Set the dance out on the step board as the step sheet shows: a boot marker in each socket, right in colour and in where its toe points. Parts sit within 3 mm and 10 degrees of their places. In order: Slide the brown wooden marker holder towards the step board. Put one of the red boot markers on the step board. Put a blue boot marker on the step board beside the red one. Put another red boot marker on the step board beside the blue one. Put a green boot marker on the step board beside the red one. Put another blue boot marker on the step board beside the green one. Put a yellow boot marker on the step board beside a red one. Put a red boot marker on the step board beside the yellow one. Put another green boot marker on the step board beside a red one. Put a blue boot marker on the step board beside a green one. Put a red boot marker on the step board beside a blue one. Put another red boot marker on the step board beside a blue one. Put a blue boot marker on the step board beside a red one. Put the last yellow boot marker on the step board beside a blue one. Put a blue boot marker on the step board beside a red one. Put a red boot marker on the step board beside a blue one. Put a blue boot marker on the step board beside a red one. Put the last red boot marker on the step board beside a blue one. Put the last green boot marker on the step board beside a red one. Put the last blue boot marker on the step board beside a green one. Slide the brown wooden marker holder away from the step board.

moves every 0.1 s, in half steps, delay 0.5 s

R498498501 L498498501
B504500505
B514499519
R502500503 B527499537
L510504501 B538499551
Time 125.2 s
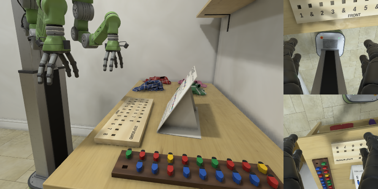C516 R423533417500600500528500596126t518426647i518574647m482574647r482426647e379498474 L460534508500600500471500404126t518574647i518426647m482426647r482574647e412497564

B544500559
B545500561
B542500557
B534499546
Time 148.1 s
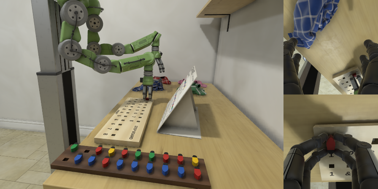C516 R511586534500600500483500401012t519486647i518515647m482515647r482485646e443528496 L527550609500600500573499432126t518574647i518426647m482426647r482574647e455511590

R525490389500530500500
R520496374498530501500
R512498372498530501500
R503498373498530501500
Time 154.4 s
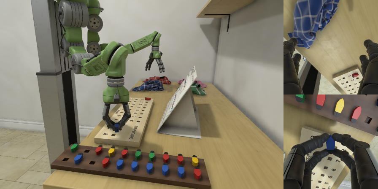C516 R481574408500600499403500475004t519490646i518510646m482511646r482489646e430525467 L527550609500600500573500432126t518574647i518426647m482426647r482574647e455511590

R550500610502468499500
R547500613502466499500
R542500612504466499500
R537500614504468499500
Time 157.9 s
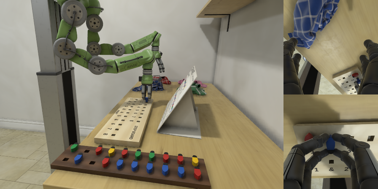C516 R509583521500600500484500401004t519490646i518510646m482511646r482489646e439529491 L527550609500600500573499432126t518574647i518426647m482426647r482574647e455511590

R500508500
hold
R497500499
hold
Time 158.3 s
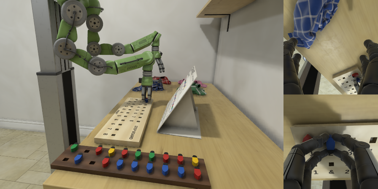C516 R509586521500600500484500401004t519490646i518510646m482511646r482489646e439530490 L527550609500600500573499432126t518574647i518426647m482426647r482574647e455511590

hold
R497498499t500506498i500491497m500491497r500509497
R497496499t500501500i500499500m500499500r500501500
Rt500499500i500501500m500501500r500499500
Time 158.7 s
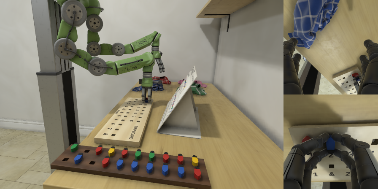C516 R509587521500600500484500401004t519490646i518510646m482511646r482489646e439531490 L527550609500600500573499432126t518574647i518426647m482426647r482574647e455511590

Rt500499500i500501500m500501500r500499500
Rt500498499i500501499m500502499r500498499
R499498498t500497499i500502499m500502499r500498499
R499486498t500496500i500504500m500504500r500496500
R499474496i500504500m500503500r500497500
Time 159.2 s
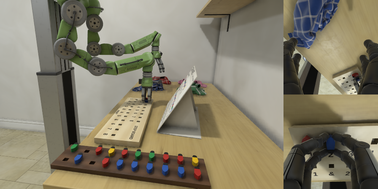C516 R509587521500600500484500401007t519488647i518512647m482512647r482487647e438531490 L527550609500600500573499432126t518574647i518426647m482426647r482574647e455511590

R498468486500506500500
R497468472500514500500t499499500m500501500r500499500
R498474448500522500500
R499480425500530500500
R496490403500534500500t500499500
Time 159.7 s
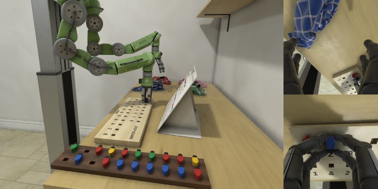C516 R509585521500600500484500401014t519485646i518515646m482515646r482485646e439530490 L527550609500600500573499432126t518574647i518426647m482426647r482574647e455511590

R491498387498536501500
R489500382498536501500
R487500382498534501500
R486500383498534501500
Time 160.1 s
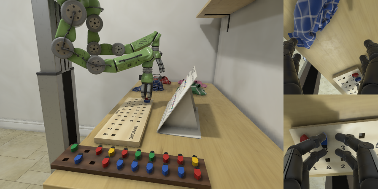C516 R509579513500600500471500404017t518484646i518517646m482516646r482483646e436528487 L527550609500600500573499432126t518574647i518426647m482426647r482574647e455511590

R484500383498534501500
R482500384498534501500
R480500385498536501500
R477500383498536501500
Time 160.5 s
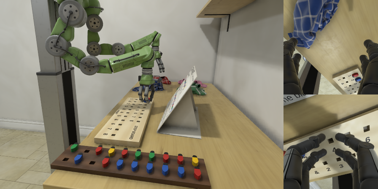C516 R507578488500600501446501416018t518483646i518517646m482516646r482483646e431529482 L527550609500600500573499432126t518574647i518426647m482426647r482574647e455511590

R475500384498534501500
R475498384498534501500
R475498384498534501500
R474500385498536501500
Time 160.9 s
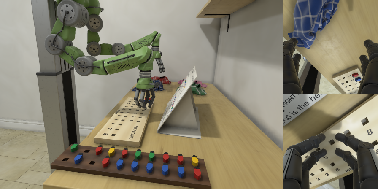C516 R504578463500600501426501432018t518483646i518517646m482516646r482483646e429529478 L527550609500600500573499432126t518574647i518426647m482426647r482574647e455511590

R474500385496536501500
R474498385496534499500
R474498385497534499500
R474498385498534501500
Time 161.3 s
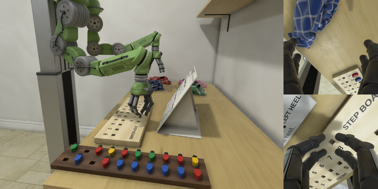C516 R498578437500600501411501454018t518483646i518517646m482516646r482483646e432528472 L527550609500600500573499432126t518574647i518426647m482426647r482574647e455511590

R477500388498534501500
R480514399498536501500
R481528416497534499500
R487530439497526499500
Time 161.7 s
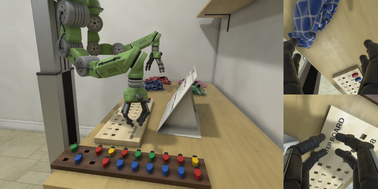C516 R493578412500600501402501480018t518483646i518517646m482516646r482483646e437527462 L527550609500600500573499432126t518574647i518426647m482426647r482574647e455511590

R492524463496518499500
R495512485
Re502490499
R499498503500500500500
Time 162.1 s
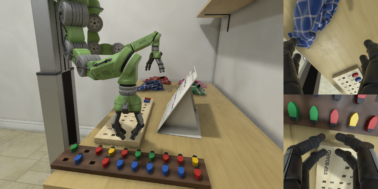C516 R488581389500600501400500506018t518483646i518517646m482516646r482483646e441526448 L527550608500600500573499432126t518574647i518426647m482426647r482574647e455511590

hold
R500498500
R500500500t500502500i500498500m500498500r500501500
R501512502t500504500i500496500m500496500r500504500
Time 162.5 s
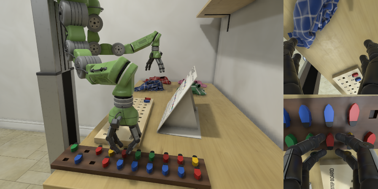C516 R486585382500600500401500517018t518483646i518517646m482516646r482483646e442526445 L527550608500600500573500432126t518574647i518426647m482426647r482574647e455511590

R501524502t500504500
R501518502t500504500i500496500m500496500
R500506500t500504500i500496500m500496500r500504500
R498500501t500504500i500496500m500496500
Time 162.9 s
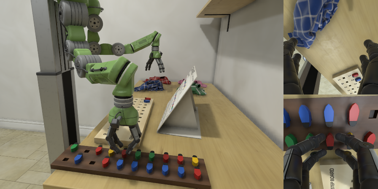C516 R486585382500600500401500517018t518483646i518517646m482516646r482483646e442525445 L527550608500600500573500432126t518574647i518426647m482426647r482574647e455511590

Rt501500500i500499500m500499500r500499500
Rt500504498i500493497m500493497r500505498
R498496501t500508496i500487494m500488494r500512495
R498484501t499511495i500484493m500484493r500516493
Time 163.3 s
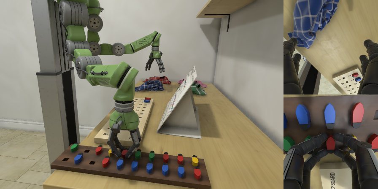C516 R487589382500600500401500517009t518488646i518513646m482512646r482487646e442527445 L527550608500600500573500432126t518574647i518426647m482426647r482574647e455511590

R498470501
R498456501m500486494
R499448504i500486494
R500454515
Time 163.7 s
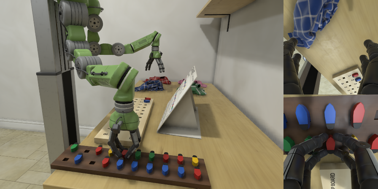C516 R487589382500600500401500517006t519489646i518511646m482511646r482487646e442527445 L527550608500600500573500432126t518574647i518426647m482426647r482574647e455511590

R503464528
R508476552
R514484575
R518492595
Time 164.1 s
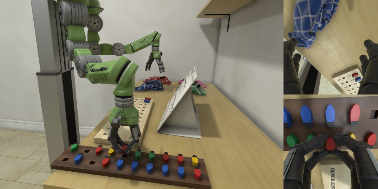C516 R487582382500600500401500517004t518489646i518510646m482510646r482488646e442524445 L527550608500600500573500432126t518574647i518426647m482426647r482574647e455511590

R523496610
R523498617
R523500619
R525500616
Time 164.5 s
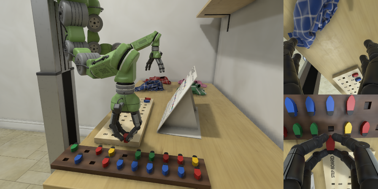C516 R488575390500600500401500517004t518489646i518510646m482510646r482488646e440524452 L527550608500600500573500432126t518574647i518426647m482426647r482574647e455511590

R525502616
R523500617
R523500617
R521502617
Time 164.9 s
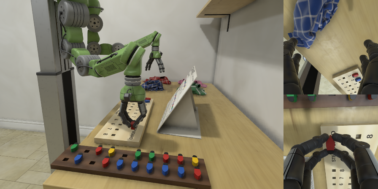C516 R494574414500600499401500517004t518490646i518510646m482510646r482488646e436527466 L527550609500600500573500432126t518574647i518426647m482426647r482574647e455511590

R519502618
R516500617
R516500617502498499500
R514500617
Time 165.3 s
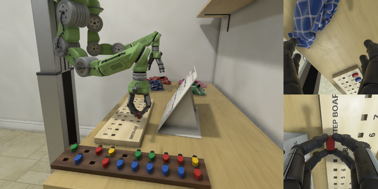C516 R499574439500600499401500517004t518490646i518510646m482510646r482488646e432530474 L527550609500600500573500432126t518574647i518426647m482426647r482574647e455511590

R511500620
R509500619
R506502616
R502514604
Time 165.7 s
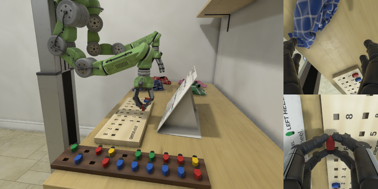C516 R504574465500600499401500517004t518490646i518510646m482510646r482488646e430531479 L527550609500600500573500432126t518574647i518426647m482426647r482574647e455511590

R498526587
R497534562
R498536539
R499522517
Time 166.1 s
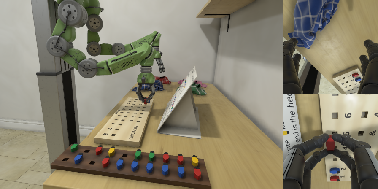C516 R507574491500600499401500516004t518490646i518510646m482510646r482488646e433533483 L527550609500600500573500432126t518574647i518426647m482426647r482574647e455511590

R499506504
hold
hold
hold
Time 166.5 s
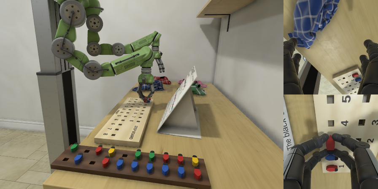C516 R507581508500600499401500516004t518490646i518510646m482510646r482488646e435537486 L527550609500600500573499432126t518574647i518426647m482426647r482574647e455511590

R497502497
R499504496
R499506498
R497508499
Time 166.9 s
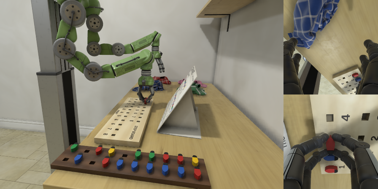C516 R507582509500600500401500516004t518490646i518510646m482510646r482488646e435537487 L527550609500600500573499432126t518574647i518426647m482426647r482574647e455511590

R497510499
R497510499
R497512499
R499510498
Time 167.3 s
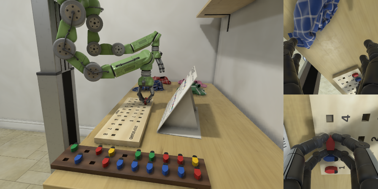C516 R507583509500600500401500516004t518490646i518510646m482510646r482488646e435537486 L527550609500600500573499432126t518574647i518426647m482426647r482574647e455511590

R497510499
R497506499
hold
hold
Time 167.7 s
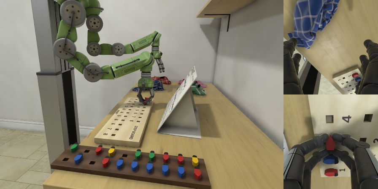C516 R507586509500600500401500516004t518490646i518510646m482510646r482489646e434538486 L527550609500600500573499432126t518574647i518426647m482426647r482574647e455511590

Rt500506498i500493497m500492497r500509497
R499498498t500501500i500499500m500499500r500501500
Rt500499500i500501500m500501500r500499500
Rt500498500i500501500m500501500r500498500
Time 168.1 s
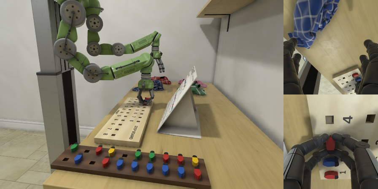C516 R507587509500600500401500516004t518490646i518510646m482510646r482489646e434539486 L527550609500600500573499432126t518574647i518426647m482426647r482574647e455511590

Rt500498499i500502499m500502499
R497498499t500497500i500502500m500502500r500498500
R497486499i500503500m500503500r500497500
R499474498t500498500i500503500r500498500
R498468488t500498500i500503500m500502500
R497468472m500502500r500499500
R499474446
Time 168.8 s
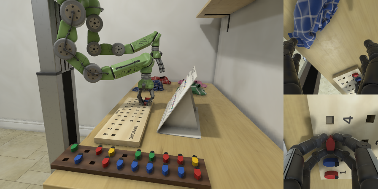C516 R507587509500600500401500516010t519486646i518513646m482513646r482486646e434539486 L527550609500600500573499432126t518574647i518426647m482426647r482574647e455511590

R500482422
R502490401t500499500
R502496388i500501500
R500498382
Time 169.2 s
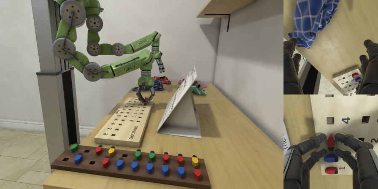C516 R507581506501600500401501516016t519484646i518516646m482516646r482484646e434537486 L527550609500600500573499432126t518574647i518426647m482426647r482574647e455511590

R501500380
R501500380
R501500380
R501498380
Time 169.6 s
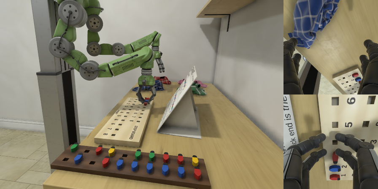C516 R507578485500600501401500516018t519483646i518517646m482517646r482483646e432535482 L527550609500600500573499432126t518574647i518426647m482426647r482574647e455511590

R501498380
R501498380
R503498379
R503498379
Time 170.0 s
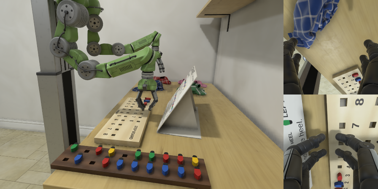C516 R507579459500600501401500516018t519483646i518517646m482517646r482483646e434533477 L527550609500600500573499432126t518574647i518426647m482426647r482574647e455511590

R501498380
R502498382497502499500
R501498380
R503498379
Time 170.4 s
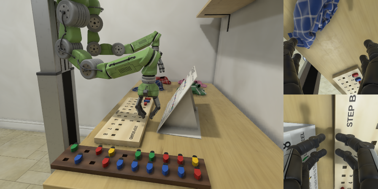C516 R508579432500600501401500516018t519483646i518517646m482517646r482483646e441531468 L527550609501600500573499432126t518574647i518426647m482426647r482574647e455511590

R502498382
R502510396
R502522413
R502526441
